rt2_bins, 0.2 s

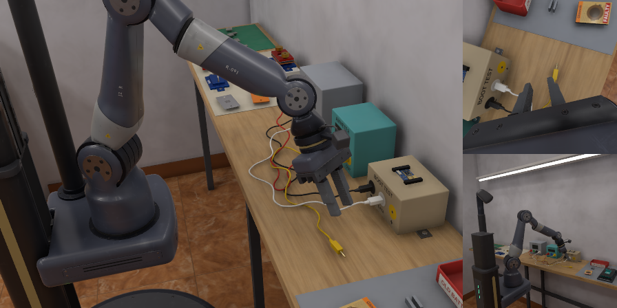R 481 -260 78, 25 -35 -90, -81 -58 -1, 31. Base. Camera 167 -1000 674, 13 85 -51, 98 -20 -8

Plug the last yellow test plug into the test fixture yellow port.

0 119 121 124 128 128 91 184 128 128 128
